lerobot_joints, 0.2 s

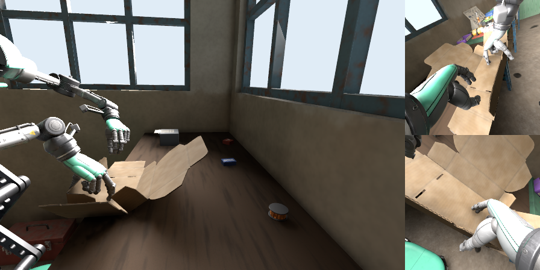R joints 40 32 -63 106 26 -78 61, 439 -45 28, -18 6 -98, 98 5 -17, 94, tips 15 -8 124, 24 102 126, 6 100 125, -10 40 66, -22 39 60. L joints 44 67 -63 109 99 -31 -25, 444 152 95, -1 -32 -95, -66 71 -24, 38, tips 15 -22 124, 24 -76 125, 6 -75 125, -10 -40 66, -21 -40 59. Torso joints 307. Base. Camera 726 -611 360, 9 96 -25, 100 -8 2
{"right_j1.pos": 40.4, "right_j2.pos": 32.1, "right_j3.pos": -62.8, "right_j4.pos": 106.3, "right_j5.pos": 25.6, "right_j6.pos": -78.2, "right_j7.pos": 60.9, "right_grip.pos": 97, "right_thumb_x.pos": 14.9, "right_thumb_y.pos": -7.7, "right_thumb_z.pos": 124.0, "right_index_x.pos": 23.9, "right_index_y.pos": 101.5, "right_index_z.pos": 125.7, "right_middle_x.pos": 6.2, "right_middle_y.pos": 100.1, "right_middle_z.pos": 125.4, "right_ring_x.pos": -9.7, "right_ring_y.pos": 40.1, "right_ring_z.pos": 66.2, "right_little_x.pos": -21.5, "right_little_y.pos": 39.3, "right_little_z.pos": 59.6, "left_j1.pos": 44.2, "left_j2.pos": 67.4, "left_j3.pos": -62.9, "left_j4.pos": 109.1, "left_j5.pos": 98.8, "left_j6.pos": -31.4, "left_j7.pos": -24.8, "left_grip.pos": 40, "left_thumb_x.pos": 15.2, "left_thumb_y.pos": -22.4, "left_thumb_z.pos": 124.2, "left_index_x.pos": 23.8, "left_index_y.pos": -76.4, "left_index_z.pos": 125.3, "left_middle_x.pos": 6.2, "left_middle_y.pos": -75.3, "left_middle_z.pos": 125.1, "left_ring_x.pos": -9.8, "left_ring_y.pos": -40.4, "left_ring_z.pos": 65.6, "left_little_x.pos": -21.5, "left_little_y.pos": -39.5, "left_little_z.pos": 59.0, "t1.pos": 306.6, "forward.pos": 0.0, "left.pos": 0.0, "turn_left.pos": 0.0}

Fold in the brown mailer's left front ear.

{"right_j1.pos": 40.3, "right_j2.pos": 31.7, "right_j3.pos": -62.8, "right_j4.pos": 104.6, "right_j5.pos": 27.3, "right_j6.pos": -77.9, "right_j7.pos": 60.0, "right_grip.pos": 100, "right_thumb_x.pos": 14.8, "right_thumb_y.pos": -7.0, "right_thumb_z.pos": 124.2, "right_index_x.pos": 23.8, "right_index_y.pos": 101.5, "right_index_z.pos": 125.7, "right_middle_x.pos": 6.2, "right_middle_y.pos": 106.6, "right_middle_z.pos": 126.4, "right_ring_x.pos": -9.7, "right_ring_y.pos": 40.1, "right_ring_z.pos": 65.4, "right_little_x.pos": -21.4, "right_little_y.pos": 39.3, "right_little_z.pos": 59.7, "left_j1.pos": 41.1, "left_j2.pos": 72.9, "left_j3.pos": -63.0, "left_j4.pos": 113.1, "left_j5.pos": 97.3, "left_j6.pos": -23.6, "left_j7.pos": -12.5, "left_grip.pos": 42, "left_thumb_x.pos": 15.0, "left_thumb_y.pos": -19.1, "left_thumb_z.pos": 124.6, "left_index_x.pos": 23.8, "left_index_y.pos": -74.6, "left_index_z.pos": 125.3, "left_middle_x.pos": 6.2, "left_middle_y.pos": -75.4, "left_middle_z.pos": 125.4, "left_ring_x.pos": -9.9, "left_ring_y.pos": -40.5, "left_ring_z.pos": 65.8, "left_little_x.pos": -21.5, "left_little_y.pos": -39.4, "left_little_z.pos": 59.8, "t1.pos": 306.2, "forward.pos": -0.1, "left.pos": -0.1, "turn_left.pos": 0.0}
